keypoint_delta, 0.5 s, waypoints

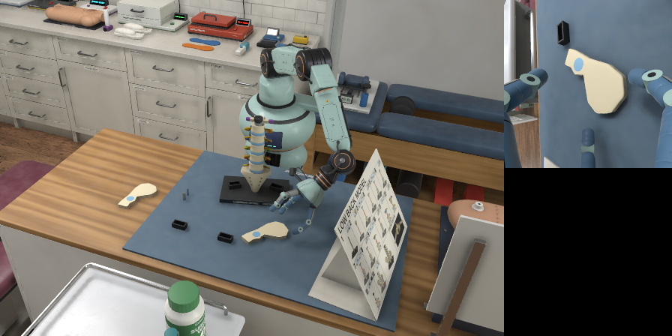R 132 982 1154, -71 65 -29, 60 76 24, 101, tips 0 -58 147, 50 29 146, -50 29 147. Base. Camera 1054, 2 57 82, 100 -3 0

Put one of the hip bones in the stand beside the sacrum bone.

R471530494504504497499497495t500500500i500500500m500500500 B500500500
